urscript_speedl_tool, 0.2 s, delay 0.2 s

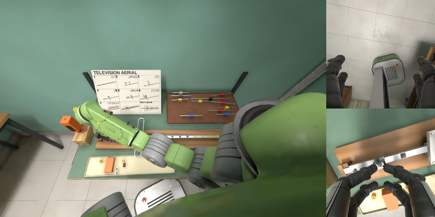R -288 671 274, 0 100 1, 97 0 -24, 10, tips 19 -13 147, 18 13 146, -18 13 146, -18 -13 147. L -484 626 -310, 0 100 0, -15 0 99, 126, tips 18 74 147, 18 -74 147, -18 -74 147, -18 74 147. Base. Head -25 55. Camera 760, 0 82 57, 100 0 0

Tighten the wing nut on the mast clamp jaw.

speedl(in_tool([0.003, 0.029, 0.027, 0.03, 0.00, -1.50]), a=5) # right
rq_move(235) # right
set_thumb([0.000, 0.000, 0.000]) # right
set_index([0.000, 0.000, 0.000]) # right
set_middle([0.000, 0.000, 0.000]) # right
set_ring([0.000, 0.000, 0.000]) # right
speedl(in_tool([0.000, 0.000, 0.000, 0.00, 0.00, 0.00]), a=5) # left
rq_move(0) # left
set_thumb([0.000, 0.000, 0.000]) # left
set_index([0.000, 0.000, 0.000]) # left
set_middle([0.000, 0.000, 0.000]) # left
set_ring([0.000, 0.000, 0.000]) # left
set_base([0.000, 0.000, 0.00])
set_head([0.00, 0.00])
